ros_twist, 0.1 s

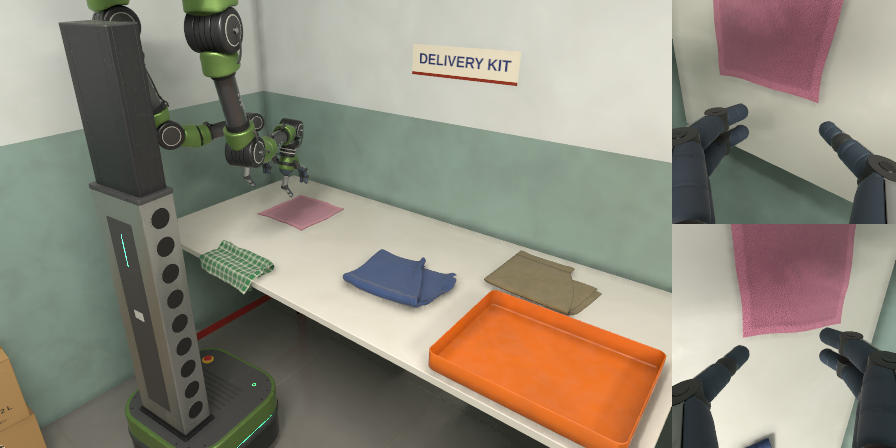R 519 -101 969, 36 0 -93, 93 0 36, 69, tips 0 -44 145, 12 43 147, -12 43 147. L 519 98 969, 36 0 -93, -93 0 -36, 70, tips 0 44 145, 12 -43 147, -12 -43 146. Base. Camera -919 -1338 1704, 73 53 -43, 58 -81 -2

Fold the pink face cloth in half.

right_twist: {linear: {x: 0.011, y: 0.004, z: -0.005}, angular: {x: 0.00, y: 0.00, z: 0.00}}
right_gripper: {position: 0.070}
right_thumb: {thumb_x: 0.000, thumb_y: 0.000, thumb_z: 0.000}
right_index: {index_x: 0.000, index_y: 0.000, index_z: 0.000}
right_middle: {middle_x: 0.000, middle_y: 0.000, middle_z: 0.000}
left_twist: {linear: {x: 0.011, y: 0.004, z: -0.006}, angular: {x: 0.00, y: 0.00, z: 0.00}}
left_gripper: {position: 0.070}
left_thumb: {thumb_x: 0.000, thumb_y: 0.000, thumb_z: 0.000}
left_index: {index_x: 0.000, index_y: 0.000, index_z: 0.000}
left_middle: {middle_x: 0.000, middle_y: 0.000, middle_z: 0.000}
cmd_vel: {linear: {x: 0.023, y: 0.006}, angular: {z: -0.01}}
